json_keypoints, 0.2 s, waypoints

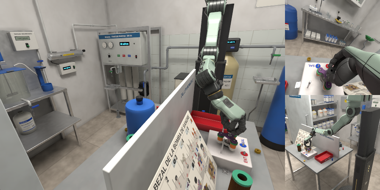R 715 172 162, -14 9 -99, 51 86 1, 22, tips 20 34 149, 32 75 151, 9 75 149, -13 52 67. Base. Camera 1381 85 576, -80 -46 -38, -47 88 -5
{"arm": {"points": [732.7, 160.5, 280.4, 704.7, 153.5, 162.0, 726.2, 189.7, 162.3], "thumb": [19.9, 33.8, 148.9], "index": [31.5, 75.1, 150.5], "middle": [8.5, 74.7, 149.5], "ring": [-13.4, 52.1, 67.2]}, "base": [0.0, 0.0, 0.000]}

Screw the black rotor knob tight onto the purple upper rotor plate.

{"arm": {"points": [732.7, 160.9, 274.0, 708.7, 160.6, 155.6, 722.4, 183.5, 155.8], "thumb": [22.8, 53.5, 143.3], "index": [29.1, 61.7, 145.9], "middle": [7.8, 68.5, 146.5], "ring": [-13.3, 52.0, 67.5]}, "base": [-0.1, 0.0, 0.000]}
